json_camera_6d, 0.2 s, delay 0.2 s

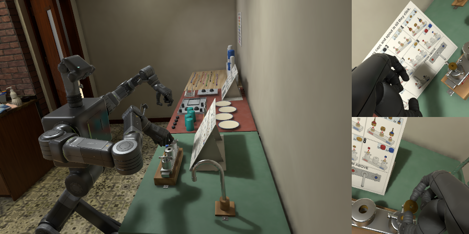R -56 135 1189, 19 77 61, 95 2 -32, 10, tips 17 29 107, 18 63 108, 6 45 62, -10 43 56, -22 41 51. L -61 -60 1420, 11 93 36, -87 -9 49, 19, tips 17 -23 107, 17 -71 108, 7 -43 74, -10 -40 66, -21 -39 60. Base. Camera 747, -11 -92 -36
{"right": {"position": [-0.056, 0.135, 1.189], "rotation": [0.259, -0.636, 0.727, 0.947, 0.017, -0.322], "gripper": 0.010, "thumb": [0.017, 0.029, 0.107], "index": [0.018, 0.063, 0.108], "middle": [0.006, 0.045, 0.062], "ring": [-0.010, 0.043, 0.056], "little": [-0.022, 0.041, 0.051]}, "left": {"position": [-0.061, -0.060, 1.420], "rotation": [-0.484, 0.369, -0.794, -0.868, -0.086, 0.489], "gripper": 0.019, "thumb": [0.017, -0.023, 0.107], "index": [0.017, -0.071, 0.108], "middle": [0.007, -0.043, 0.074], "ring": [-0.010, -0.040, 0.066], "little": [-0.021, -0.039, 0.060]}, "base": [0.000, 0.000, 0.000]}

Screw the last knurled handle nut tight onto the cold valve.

{"right": {"position": [-0.051, 0.151, 1.195], "rotation": [0.259, -0.634, 0.729, 0.947, 0.017, -0.322], "gripper": 0.000, "thumb": [0.017, 0.035, 0.103], "index": [0.019, 0.054, 0.104], "middle": [0.006, 0.045, 0.062], "ring": [-0.010, 0.043, 0.056], "little": [-0.021, 0.041, 0.051]}, "left": {"position": [-0.061, -0.060, 1.420], "rotation": [-0.484, 0.366, -0.795, -0.868, -0.086, 0.489], "gripper": 0.019, "thumb": [0.017, -0.023, 0.107], "index": [0.017, -0.071, 0.108], "middle": [0.007, -0.043, 0.074], "ring": [-0.010, -0.041, 0.066], "little": [-0.021, -0.039, 0.060]}, "base": [0.000, 0.000, 0.000]}
